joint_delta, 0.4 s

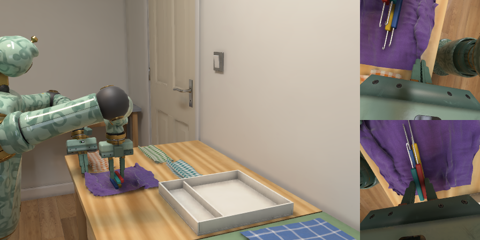R joints 126 18 -113 106 -100 83 -31, 486 -48 49, -1 0 -100, 100 -2 -1, 24. L joints 104 55 -98 136 -113 68 -29, 398 108 27, 0 -45 -90, -100 1 0, 2. Torso joints 168. Base. Camera 189 -1307 521, 39 90 -21, 92 -40 -1

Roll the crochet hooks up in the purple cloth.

R479435513447500499517497 L500500500500500499500503 B500500500
